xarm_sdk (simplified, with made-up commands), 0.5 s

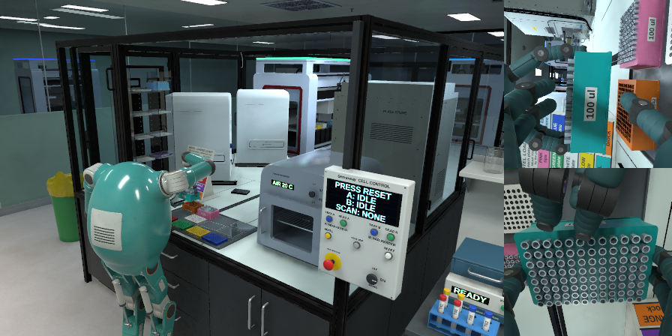R 534 5 153, 2 1 -100, 34 94 1, 119, tips 0 -69 146, 12 67 147, -12 67 147. L 471 20 140, 77 -63 -10, -10 3 -99, 67, tips 0 42 146, 12 -41 147, -12 -41 147. Base. Camera -1442 -1201 938, 90 35 -26, 37 -93 1
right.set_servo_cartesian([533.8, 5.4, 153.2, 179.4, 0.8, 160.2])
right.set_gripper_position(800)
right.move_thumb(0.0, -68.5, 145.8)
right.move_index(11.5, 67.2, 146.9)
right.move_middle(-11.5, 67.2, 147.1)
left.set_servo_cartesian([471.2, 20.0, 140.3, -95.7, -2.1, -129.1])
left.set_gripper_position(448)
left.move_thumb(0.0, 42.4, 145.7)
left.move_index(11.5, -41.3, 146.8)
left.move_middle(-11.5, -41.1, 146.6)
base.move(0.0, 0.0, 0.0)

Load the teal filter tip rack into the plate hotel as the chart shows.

right.set_servo_cartesian([533.8, 5.4, 153.4, 179.4, 0.7, 160.2])
right.set_gripper_position(699)
right.move_thumb(0.0, -46.9, 149.1)
right.move_index(11.5, 50.5, 149.8)
right.move_middle(-11.5, 49.5, 150.2)
left.set_servo_cartesian([498.7, 11.2, 138.2, -95.7, -2.1, -129.1])
left.set_gripper_position(450)
left.move_thumb(0.0, 42.3, 145.6)
left.move_index(11.5, -41.2, 146.6)
left.move_middle(-11.5, -41.5, 146.7)
base.move(-0.1, 0.2, 0.0)
